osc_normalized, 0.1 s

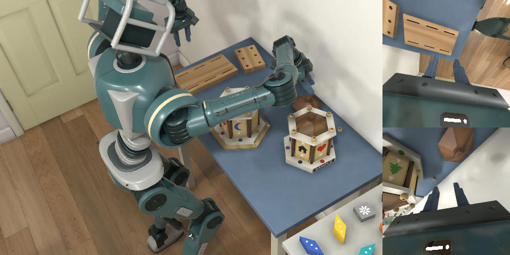R 607 -193 159, 35 -33 -88, 68 73 -1, 36. L 342 248 243, 0 1 -100, -100 2 0, 36. Base. Camera -323 -1111 1413, 28 61 -74, 84 -53 -12

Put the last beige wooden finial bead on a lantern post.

[0.042, -0.034, -0.040, -0.044, -0.032, -0.090, 0.35, 0.000, 0.000, 0.000, 0.000, 0.000, 0.000, 0.35, 0.000, 0.000, 0.000]
